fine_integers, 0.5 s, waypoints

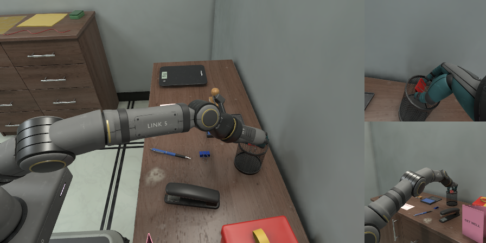R 753 152 95, 30 36 -88, 90 -42 14, 16, tips 13 18 104, 13 56 105, 5 38 53. Camera 546 -250 571, 1 73 -69, 100 -4 -3
75333,15157,9464,-24404,-16150,-6979,1616,1303,1837,10427,1256,5621,10546,521,3805,5315

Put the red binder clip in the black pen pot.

75312,15117,9570,-24322,-16252,-6982,2065,1307,1569,10425,1278,5862,10551,513,3738,5395
